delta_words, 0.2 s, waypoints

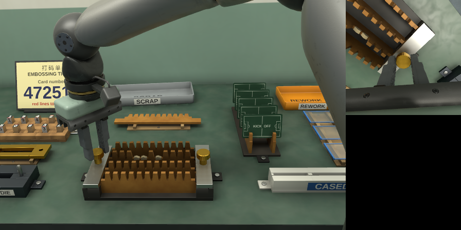R -161 370 566, 0 100 0, -70 0 -71, 24. Camera 1239, -1 47 88, 100 3 0

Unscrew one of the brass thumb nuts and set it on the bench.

R up 2 open 15
